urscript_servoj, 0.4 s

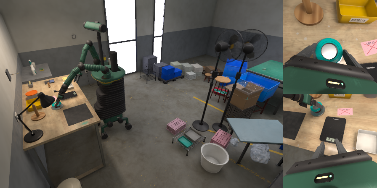R joints -45 13 -21 140 145 9 34, 446 -10 1056, 51 27 -82, 47 -88 1, 43. L joints 0 64 -11 70 60 20 114, 749 227 933, 57 -11 -82, -20 -98 0, 104. Torso joints 731. Base. Camera 623 2166 2080, -42 -74 -53, -87 50 0
servoj([-0.7837, 0.2211, -0.3637, 2.4476, 2.5316, 0.1637, 0.5950]) # right
rq_move(156) # right
servoj([-0.0071, 1.1182, -0.1986, 1.2274, 1.0477, 0.3519, 1.9964]) # left
rq_move(13) # left
set_torso([0.731])
set_base([0.000, 0.000, 0.0000])

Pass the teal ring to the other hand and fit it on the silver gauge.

servoj([0.0037, 1.1363, -0.1809, 1.2206, 1.0565, 0.3362, 1.9761]) # left
rq_move(36) # left
